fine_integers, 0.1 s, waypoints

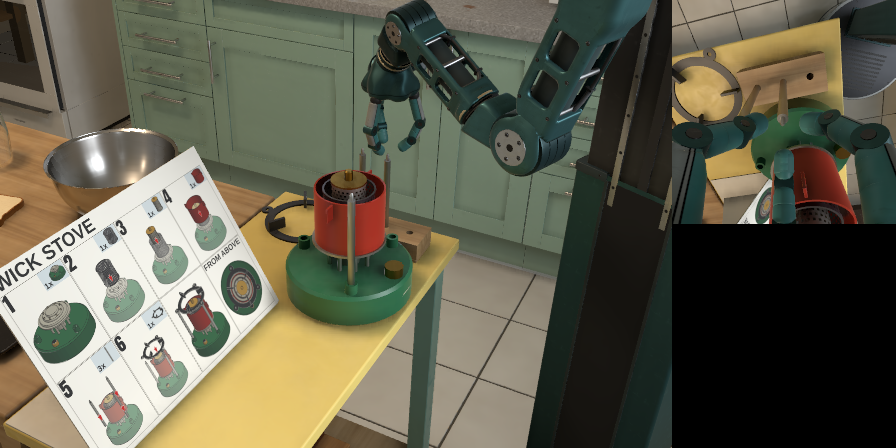R 70 -409 217, 0 0 -100, 32 95 0, 32, tips 0 -25 152, 21 12 153, -21 12 153. Base. Camera 903 501 817, -52 -67 -53, -78 62 -1
7015,-40888,21687,5164,30974,18,3239,0,-2450,15208,2110,1218,15263,-2132,1231,15279,0,0,0

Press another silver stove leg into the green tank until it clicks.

7019,-40933,21663,5029,31007,-77,3361,0,-2531,15187,2153,1258,15233,-2168,1217,15187,-3,1,-1
